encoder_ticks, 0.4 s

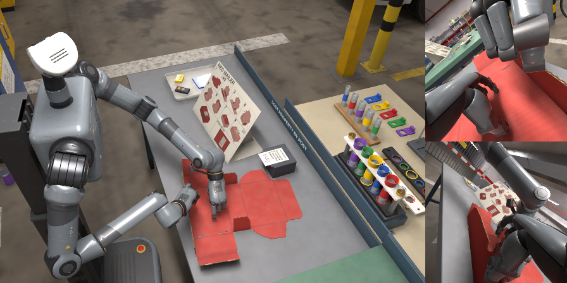R joints -20 28 -25 125 47 -42 -41, 408 -83 82, 26 28 -92, 51 77 38, 31, tips 18 13 108, 27 78 109, 6 44 75, -13 41 66. L joints 40 17 -60 74 68 -52 -38, 504 -86 18, -5 0 -100, -6 100 0, 42, tips 16 -7 123, 27 -87 124, 6 -44 75, -13 -40 67. Torso joints 766. Base. Camera 328 -996 1353, 13 69 -71, 98 -19 0
1820,2363,1762,3473,2584,1573,1583,31,18,13,108,27,78,109,6,44,75,-13,41,66,2508,2238,1364,2895,2822,1451,1611,42,16,-7,123,27,-87,124,6,-44,75,-13,-40,67,766,0,0,2048

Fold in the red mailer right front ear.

1767,2387,1842,3564,2534,1439,1745,30,17,14,108,26,77,109,6,44,75,-13,41,66,2495,2238,1365,2879,2832,1463,1592,38,23,-5,124,26,-77,124,6,-44,75,-13,-40,67,765,0,0,2049
